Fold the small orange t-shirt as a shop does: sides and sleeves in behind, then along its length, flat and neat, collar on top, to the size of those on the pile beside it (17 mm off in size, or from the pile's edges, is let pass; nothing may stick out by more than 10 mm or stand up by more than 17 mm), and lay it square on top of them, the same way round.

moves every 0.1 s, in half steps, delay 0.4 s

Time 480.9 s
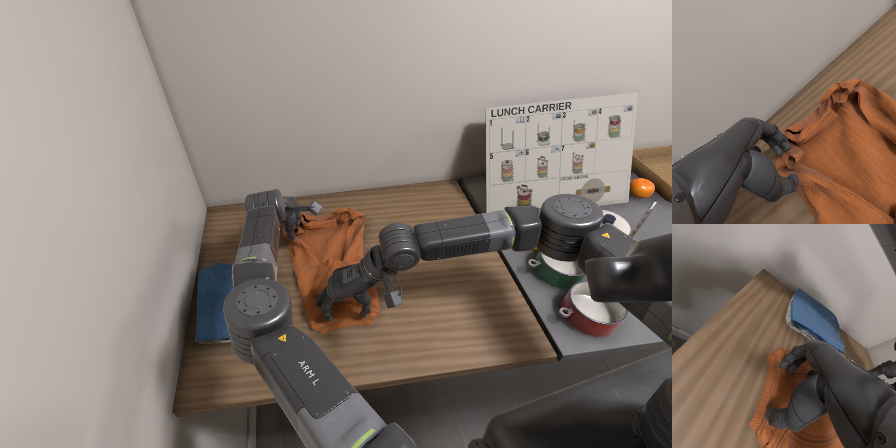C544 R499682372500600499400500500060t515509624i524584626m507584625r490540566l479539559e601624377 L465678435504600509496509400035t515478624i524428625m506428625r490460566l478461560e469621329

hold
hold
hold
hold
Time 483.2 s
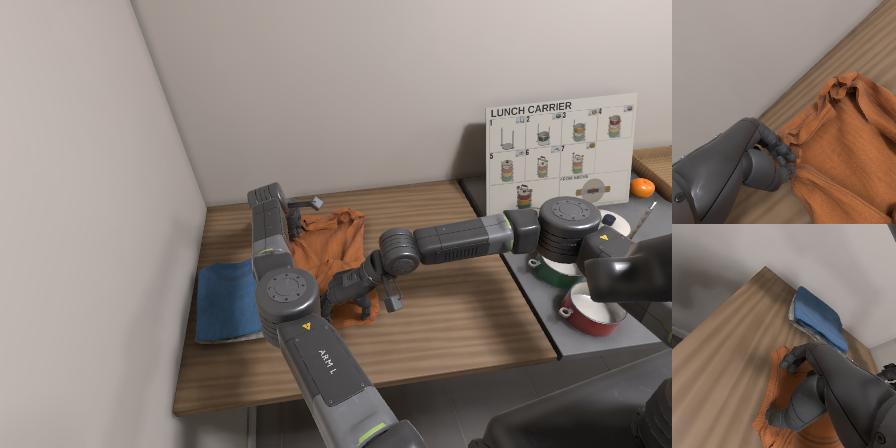C544 R499685372500600500400500500060t515509624i524584626m506584625r490540566l479539559e601626376 L465680435503600500496500400000t515464624i524449626m506448626r490460566l478461560e478623336

Lt500493499i500500501
Rm501500500 Lt501489496i499503499m499508496r500500499l501500499
Lt501481493i497507497m498511494r500500497l501500497
Rt501501500 Lt502476490i497509496m498514493
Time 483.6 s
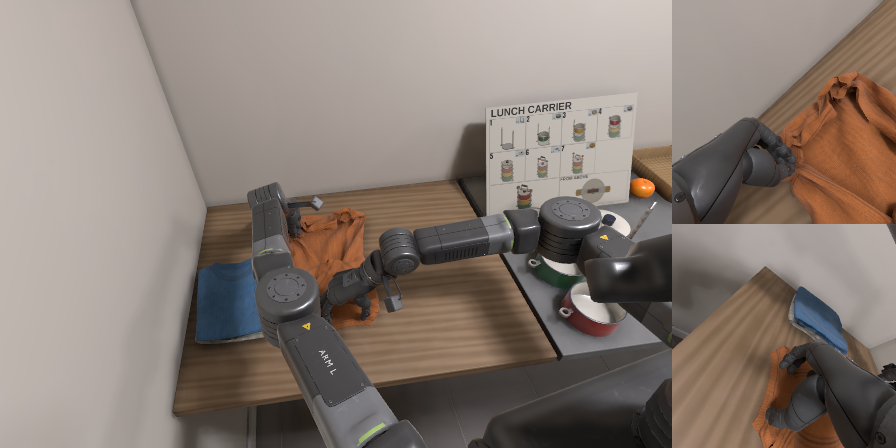C544 R499685372499600500400499500060t515509624i524584626m506585626r490540566l479539559e601626377 L465680435503600500496500400000t515462625i524452625m507450627r490460566l478461560e478623336

Lr500500497l501500497
Lr500500497l501500497
hold
L503490498503500501500r500500497l500500498
L503484498504500500500r500500497l500500498
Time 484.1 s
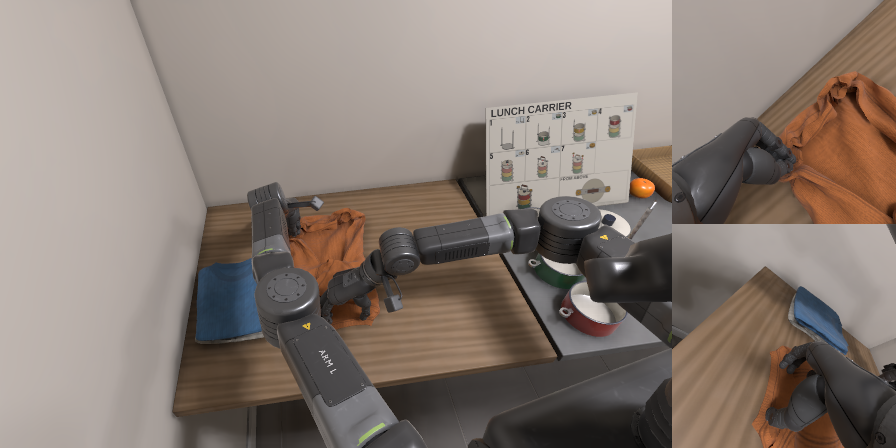C544 R499685372499600500400499500060t515509624i524584626m506584626r490540566l479539559e601626377 L465680435503600500496500400000t515457624i524452625m505453625r490460565l479461558e478623336

L503474501507498500500l500500498
Rt500500501 L501470502509498499500r500499497l500499498
L501468502512500500500t502482492l500499498e478482488
Rt499500500m500500499 L501470502511500498500e483484487
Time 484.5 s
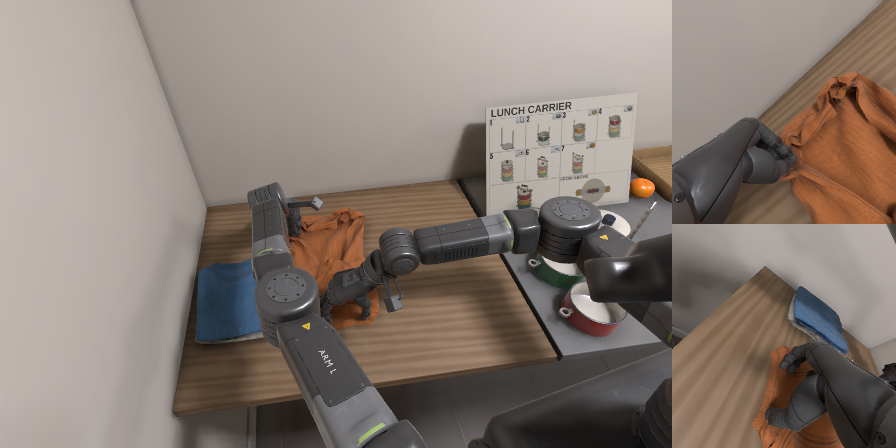C544 R499685372499600500400499500060t515510624i524584626m507584625r490540566l479539559e601626377 L465680436503600500496500400000t516455624i525451625m505456625r490460561l479461555e478623336

L503472501509500499500r499499499l500499499
Rt500504500i500497500m500497500 L503480501t499501500i498499500m501495500r499499501l500500501
Rt501513499i500493500m500493500r500500497l500500498 L503486498503500501500r500500504l500501504
Rt501516498i500492499m500491499l501500497 L503492498t500498499i498501499m501497500r500501506l501501505
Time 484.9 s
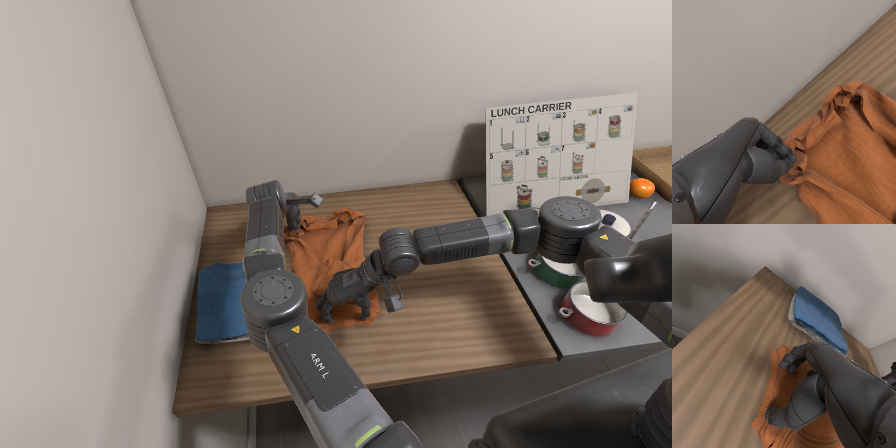C544 R499685372499600500400499500060t515509625i524584626m507584625r490540566l479539559e601626376 L465675436504600506497506400000t516455624i525451625m505456625r490459557l479460552e473620333

Rt501511498i500494499r500500497 Lt500493498i498505498m500501499r500500501l501500501
Ri500494500m500494500r500500497l501501498 Lt499497499i499503499m500499500
Rt500500501l500500498 Lt500498499r500499499l500500499
Rt499498501i500498500r500500497l500500498 Lt500499499r500500501l500500501
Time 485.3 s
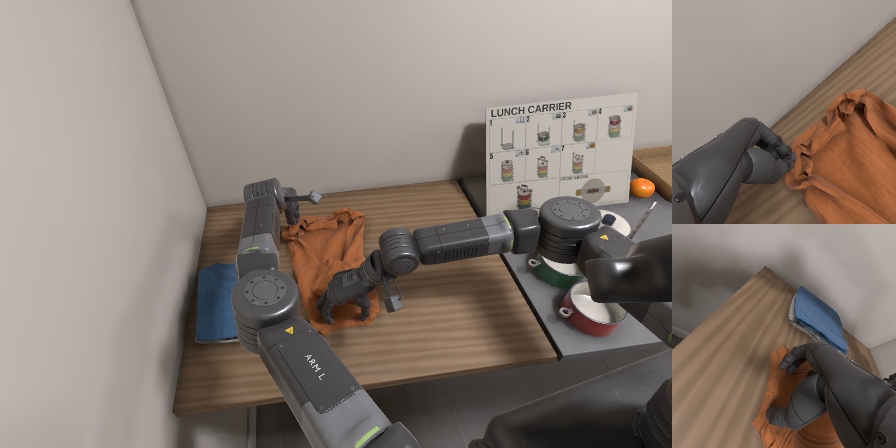C544 R499685372500600500400500500054t515512625i523582626m507582625r490540565l479539559e601626376 L465671437504599510497510401000t516456624i524449626m506452624r490459558l478460553e471618332

Rt499499501i500498500m500498500r500501498l500501498
Ri500498500m500498500r500501499l500501499
Rr500501501l500500501 Lt500498499m499499501
R502500499r500500502 Li500503499
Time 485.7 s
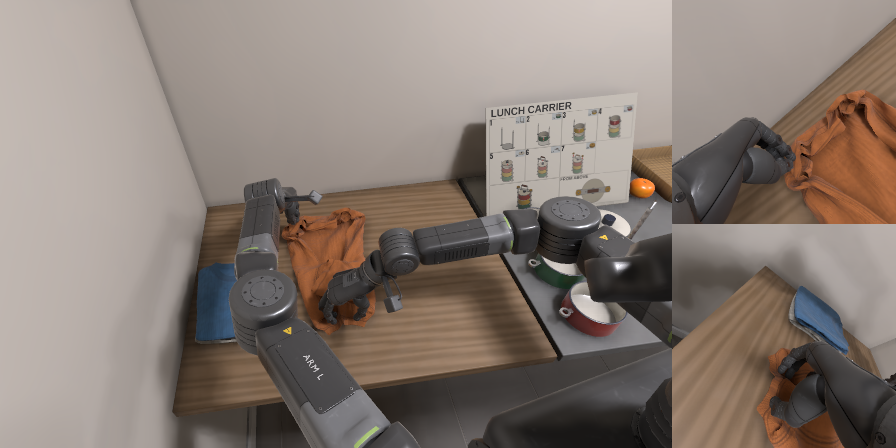C544 R499685372499600500400499500035t516523623i524574625m507573624r490540561l479540556e601626376 L465671437504599510497510401000t516455624i524448626m506451624r490459560l479460554e471618331

Rm500499500r500500503l501499502
R502502499l501499502
Rr500500502 Li499502499r500500499l500500499
R503502498l500500502
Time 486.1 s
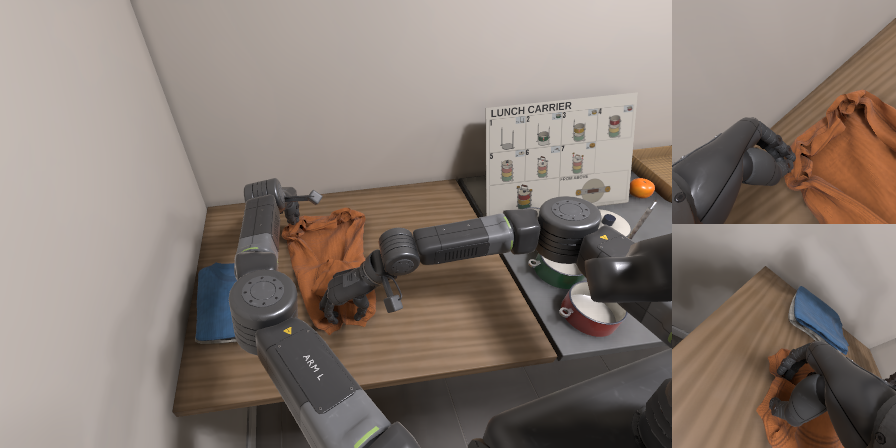C544 R499685372499600500400499500034t515522624i523571625m507571625r490541560l478540555e601626376 L465671437504599510497510401000t516456623i524448626m505451624r490459561l478460555e471618331

Rm500500501r500500501
Ll501500500
Rr500500501 Lt500499499
Ri500499500m500499500
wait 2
L502492499i500501499m500498500
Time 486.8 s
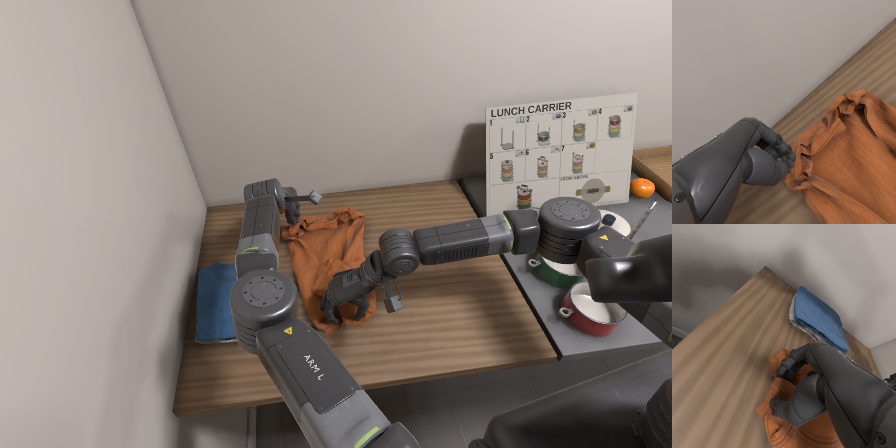C544 R499685372499600500400499500033t515522624i523571625m506570625r490541564l479540558e601626376 L465671437504599510497510401000t516456623i525448626m505451625r490459560l479460555e471618331

L502486499t500507501i501495501m500492501r500500502l500500501
L503482498t500519502i502485502m500482502r500501504l500500502
L503484498t499525501i501477502m500479502r500501505
L502484496t499520500i500483500m501481500r500501503l500500502
L503484498i498490498r500500502l500500502
L503484498
L502484499t500501500
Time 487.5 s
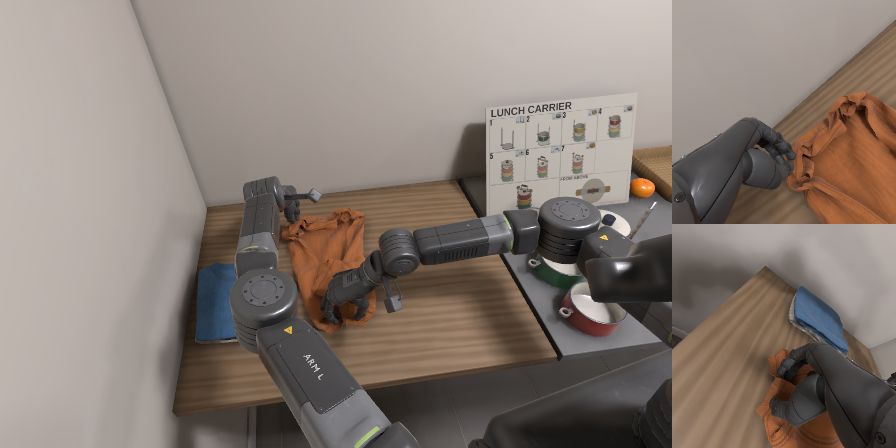C544 R499685372499600500400499500033t515522624i523571625m506570625r490541564l479540558e601626376 L465670437504599510497510401004t516462624i526443626m505444626r490459562l479460556e471617331

L501484497l500501501
L503484498t500499501i499500500m501501500
hold
Lt500499500l501500501
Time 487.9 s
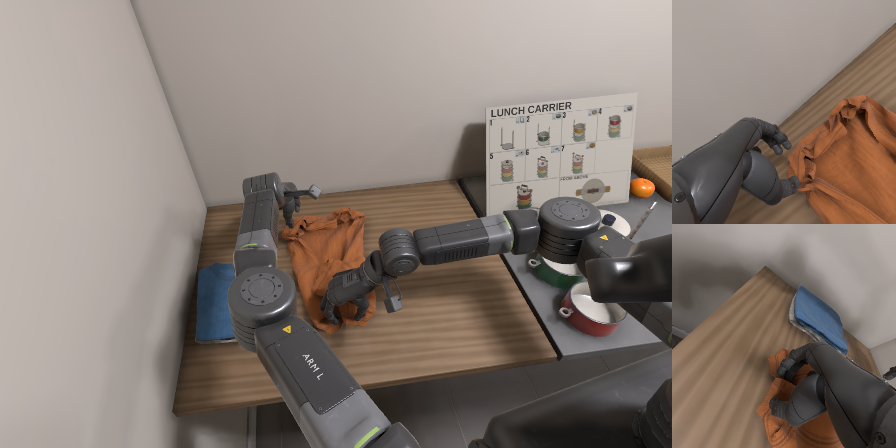C544 R499685372499600500400499500033t515522624i523571625m506570625r490541564l479540558e601626376 L465667437504599510497510401041t515482624i525426626m506425626r490460566l478460558e470616331

hold
hold
L502496496
hold
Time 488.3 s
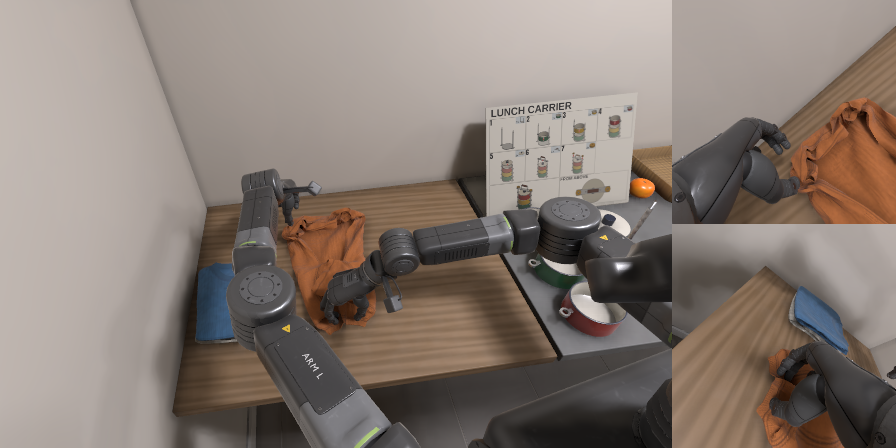C544 R499685372499600500400499500033t515522624i523571625m506570625r490541564l479540558e601626376 L465665437504599510497510401041t515482625i524425625m506425626r490460566l478461559e470615331

Rt500497500i500503500m500503500r500499501l500500501
Rt500493500i500508500m500509500
Rt500490500i500511500m500512500r500500502
Rt500490500i500510500m500511500r500500501
Rt500491501i500507500m500508500
Rt500493501i500504500m500505500
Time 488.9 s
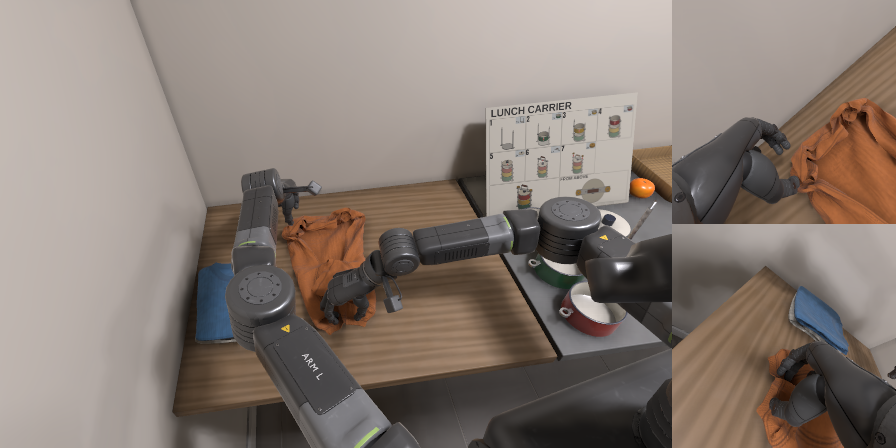C544 R499685372499600500400499500033t515522624i523571625m506570625r490541564l478539558e601626376 L465665437504599510497510401040t515481624i523425625m507426626r490460566l479461560e470615331

Rm500504500
Rt500496500i500499500m500501500
Rm500498500
Rt501506500i500497500
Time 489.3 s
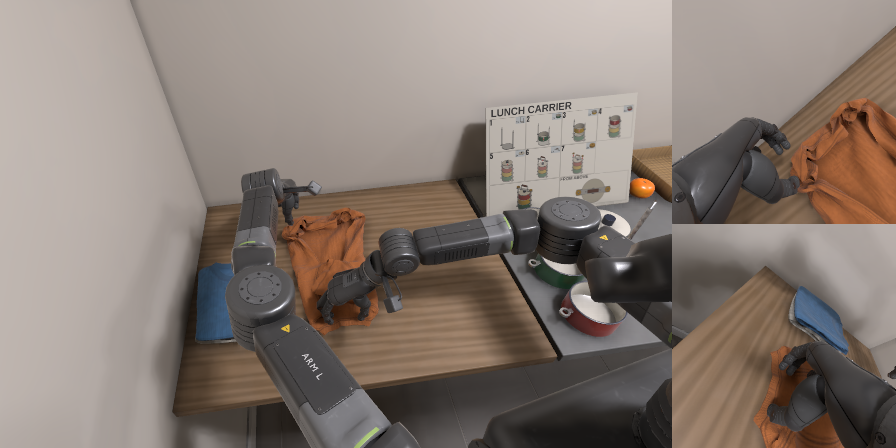C544 R499685372499600500400499500054t515513624i523582625m506582625r490540566l478540559e601626376 L465665437504599510497510401040t515481624i523425625m507426626r490460566l479461560e470615331

Rt501515499i500494500m500494500r500500497l501500498
Rt502523497i499490499m500491499
R502502496t501519497r500500497l501500497
R502502492t500509498i500494499m500493499r500500497
R503500486t500501500i500496500r500500497l500500498
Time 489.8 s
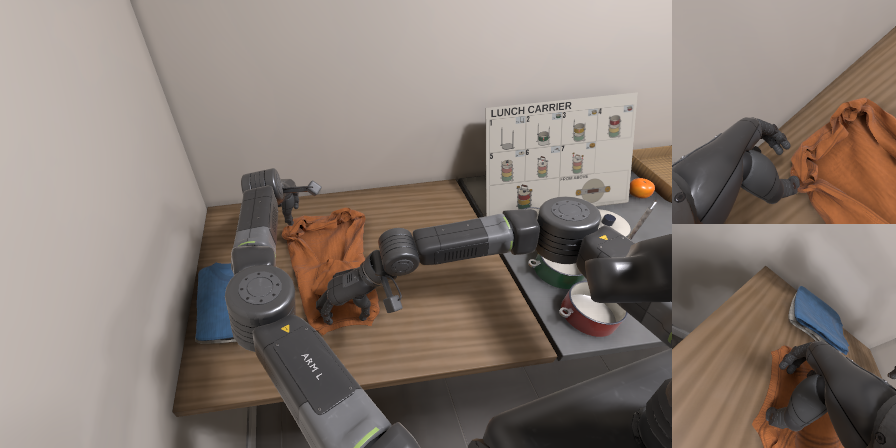C544 R499685372500600500400500500058t515510624i523583625m506583625r490540566l478540559e601626376 L465665437504599510497510401040t515481624i523425625m507426626r490460566l479461560e470615331

R506500482t500497502m500498501r500500497l500500498
R507500477t500496502i501499501r500500497l500500498
R508502474m500499501r500501498l500501498
R507502470i501499500r499502500l500501500
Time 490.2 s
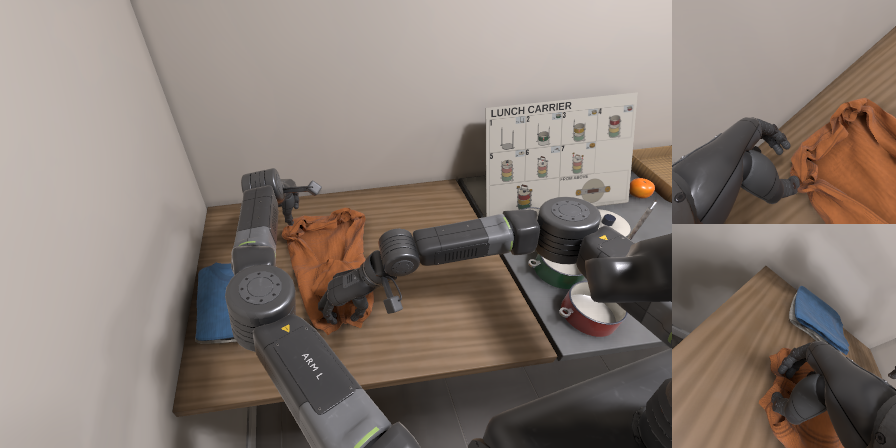C544 R499685372500600500400500500030t516530622i523574624m506575624r490540563l479540556e601626376 L465665437504599510497510401040t515481624i524425625m507426626r490460566l479461560e470615331

R507502470i500499500r499501502l500500501
R508502467m500499500l500499502
R507502465r500500503l501499502
R507502465l501500502
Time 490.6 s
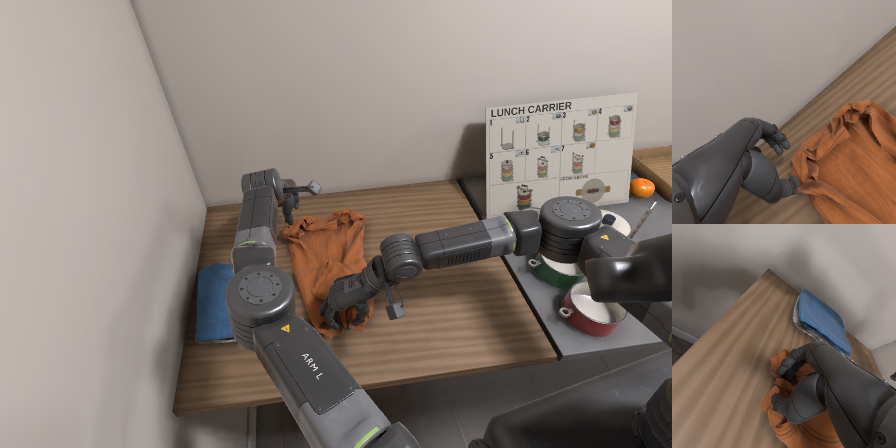C544 R499685368499600500400499500028t515528623i523571625m506572625r490540559l479540554e601626377 L465665437504599510497510401040t515481624i524425625m507426626r490460566l479461560e470615331

R508502467t501498500r500500502l501500502
R508502467
R509502469r500499501
R507502470t501498501l500500501
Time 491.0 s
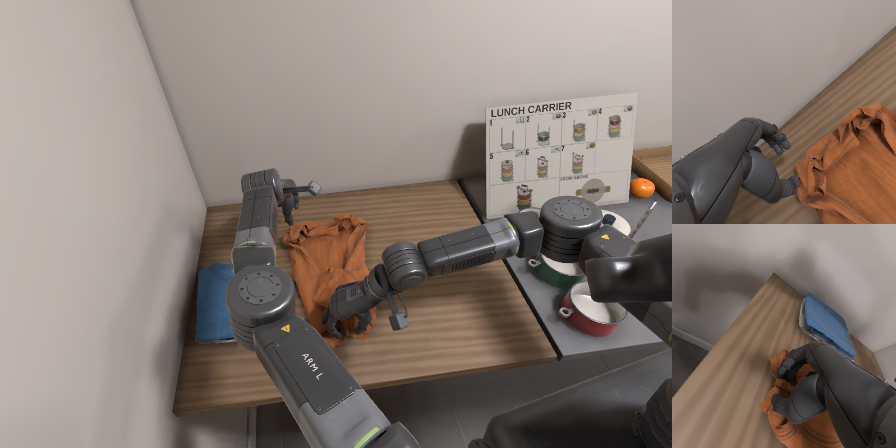C544 R500685363499600500400499500028t515528623i523570625m506571625r490541561l478540555e601626377 L465665437504599510497510401040t515481624i524425625m507426626r490460566l479461560e470615331

R506502472r500500501
R506502475
R506502480
R506502482
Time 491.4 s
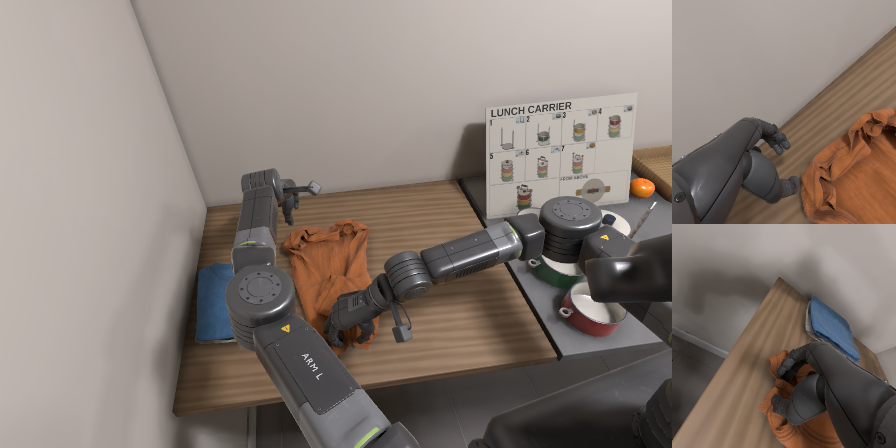C544 R501685357499600500400499500029t514527623i523570625m506571625r490541563l479540557e601626377 L465665437504599510497510401040t515481624i523425625m507426626r490460566l479461560e470615331

R504502488
hold
R504502495
hold
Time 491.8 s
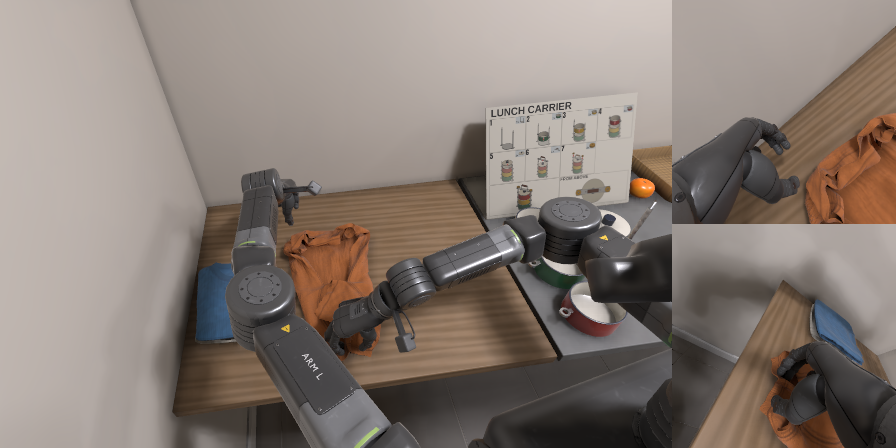C544 R502685353499600500400499500029t514526624i523570625m506571625r490541564l479540558e601626376 L465665437504599510497510401040t515481624i524425625m507426626r490460566l479461560e470615331

hold
hold
hold
hold
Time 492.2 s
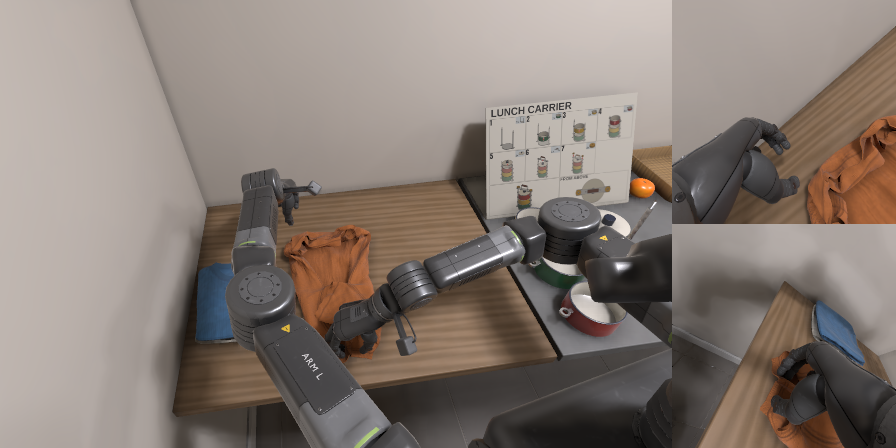C544 R502685352499600500400499500029t514526624i523570625m506571625r490541564l479540558e601626376 L465665437504599510497510401040t515481624i523425625m507426626r490460566l479461560e470615331

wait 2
Rt501498500i500501500m500501500
R503500498t501493501i500505501m500505501r500500501l500500501
Rt501486501i500511501m500511501
Rt501484500i500513500m500513500r500500502
Rt501485500i500511500m500511500
Rt501489499i500506499m500508499
R502500499t501492500i500502500m500505500
hold
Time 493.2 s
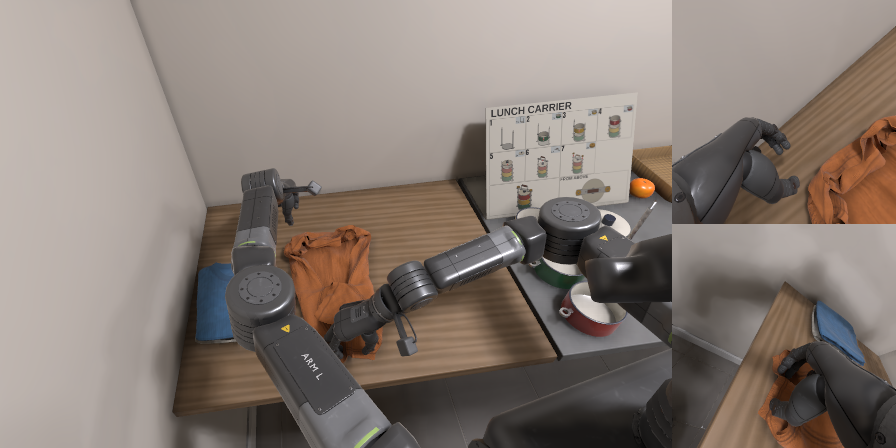C544 R502685352499600500400499500044t515519625i523578626m506578626r490541565l478540559e601626376 L465665437504599510497510401040t515481624i524425625m507426626r490460566l479461560e470615331

hold
Rt500501500
Rt500511500i500496500m500496500r500500498
Rt501519499i500492499m500492499r500500497l500500498
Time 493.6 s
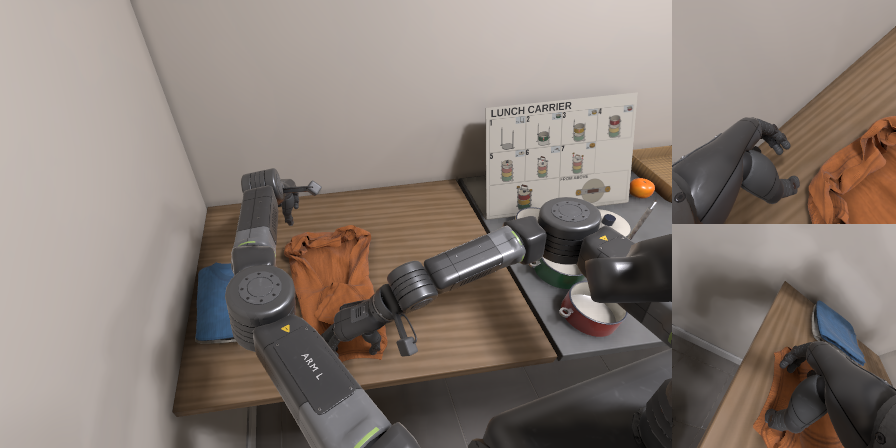C544 R502685352499600500400499500064t515507624i523585625m506586625r490541566l478540559e601626376 L465665437504599510497510401040t515481624i524425625m507426626r490460566l479461560e470615331

Rt501522498i500490499m500490499l501500497
Rt501515498i500492499m500492499r500500497
Rt500506499i500494500m500494500r500500497l501501498
Rm500496500l501501498
Rt499498501r500500497l500500498
Rt500497501l500500498
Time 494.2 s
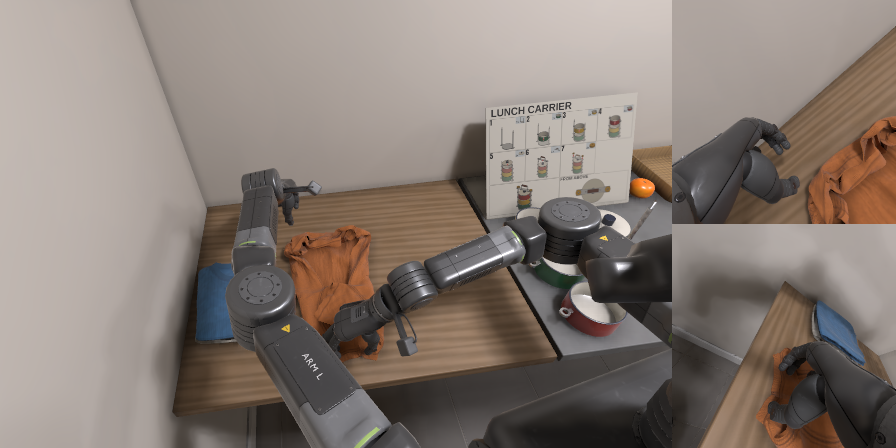C544 R502685352500600500400500500043t516521624i523578625m506580624r490541564l478540557e601626376 L465665437504599510497510401040t515481624i524425625m507426626r490460566l479461560e470615331

Rm500499501r500501498
Rt500497501r500501500l500500501
R502496499m500500501r500501501
R502490499t500496501i500501500m500501500r500500502l501499502 L502498496
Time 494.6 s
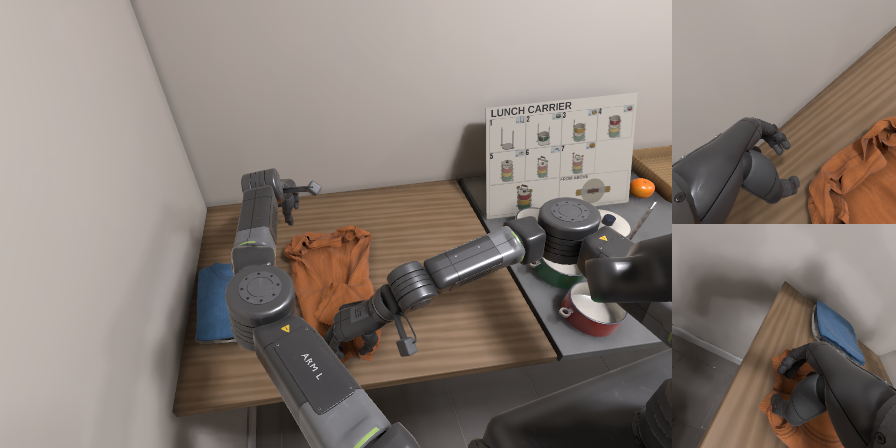C544 R502685352499600500400499500032t516527623i523573625m506574624r490540561l479540555e601626376 L465665437504599510497510401040t515481624i524425625m507426626r490460566l479461560e470615331

R502482499t500494500i500503500m500503500r500498503l501498503 L503498493
R502474499t500494500i500504500m500503500r500498504 L502496492502502499500
R503470498t500495500l500499502 L503496489
R504468500500502500500r500500502l500500502 L503496489
R504466502m500501500 L504496488500502500500
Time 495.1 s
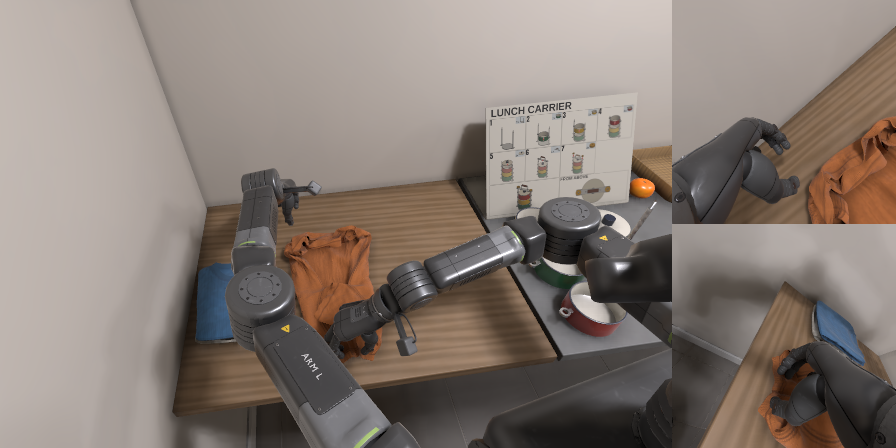C544 R502685352500600500400500500035t515523624i523572625m506573625r490541560l479540555e601626376 L465665437504599510497510401040t515481624i524425625m507426626r490460566l479461560e470615331

R502464503501504502500r500501501 L502496487
R504464502501504502500r500501501l500501501 L503496486500502500500
R505466504501504502500 L500496486499502498500
R505468509500506500500 L502496485501502497500
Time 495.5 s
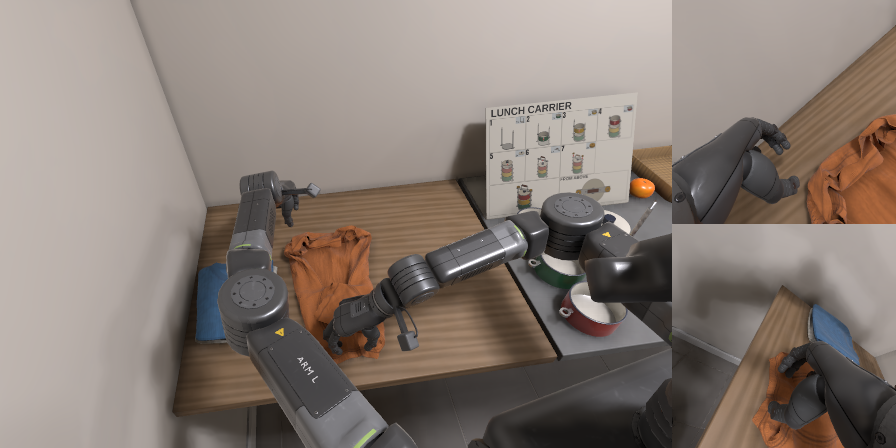C544 R502680352499600500400499501044t515517624i523576625m506576625r490539564l479538558e601624377 L465665436505599511496511401040t515481624i523425625m507426626r490460566l479461560e468615329

R506468517499510503500 L502496485
R509468530498514504500e515482505 L504496483502502499500
R511470545498520504500 L502494485499502498500
R512470561496526505500 L504494483499504498500
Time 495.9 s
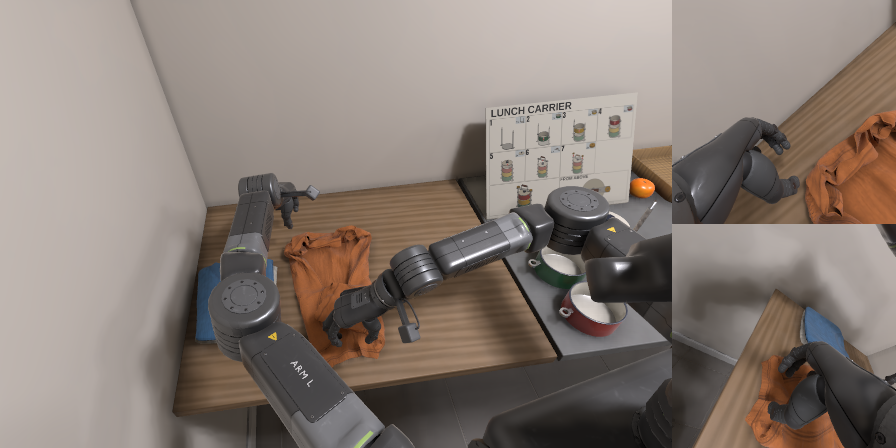C544 R502674353499600500400499503045t515517624i523576625m506577625r490540566l479539559e602620377 L465665434505599510495511401040t515481624i523425625m507426626r490460566l479461560e465614327

R513472574496532505500 L502492485
R514472583497534507500 L502492485501502497500
R515474589497538507500 L504494483501502497500
R516478594497538507500e521492503 L501494483
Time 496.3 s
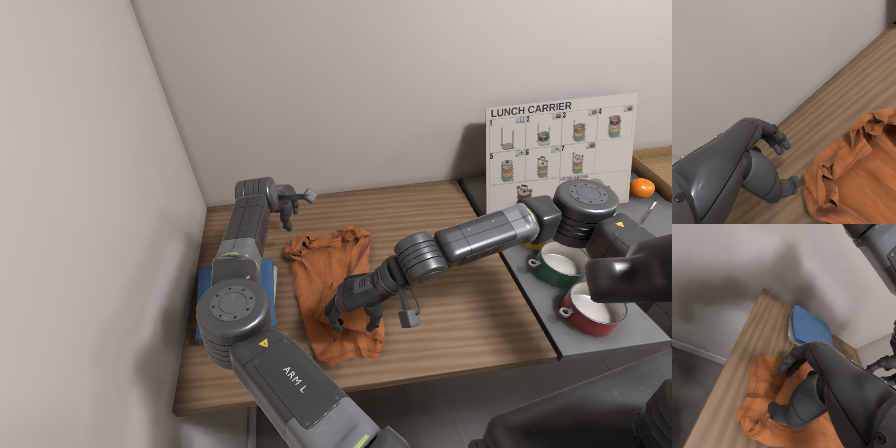C544 R503668358497600499401497512045t515517624i523576625m506577625r490540566l479539560e605617378 L465664431507599511494511401040t515481624i523425625m507426626r490460566l479461560e462614324

R514484595497540507500e515494502 L504496483499502498500
R513488589497538507500e510496501 L502494485499502498500
R510494581497536507500 L502496485
R510496576497534507500 L502496485499502498500
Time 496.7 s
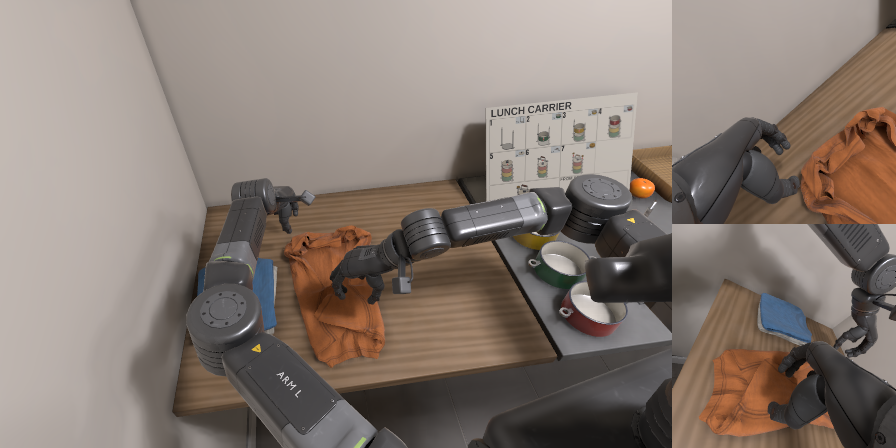C544 R505663373493600498406494533045t515517624i523576625m506577625r490540566l479539560e610616380 L465664428508599510492511401040t515481624i523425625m507426626r490460566l479461560e459614321

R507498573499532506500 L503498486
R508498570498530504500 L503496486
R506498567498528504500 L503498486500502500500
R508500566498528504500 L503496486502502499500
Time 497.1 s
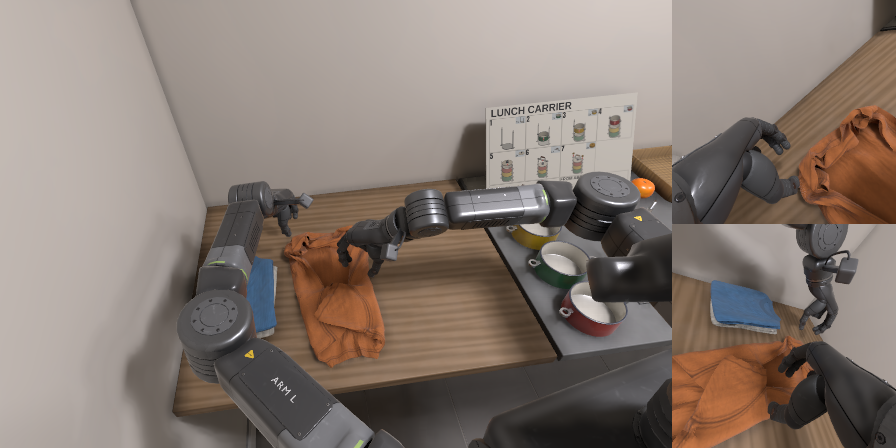C544 R507661391488599497417492556045t515517624i523576625m506577625r490540566l479539560e613615380 L465663426509599510491511401040t515481624i523425625m507426626r490460566l479461560e457613319

R506500562500528504500e480498498 L502496487
R505502561500528504500 L503496489
R503500554500526504500 L503496489
R504502552499524503500 L503498489
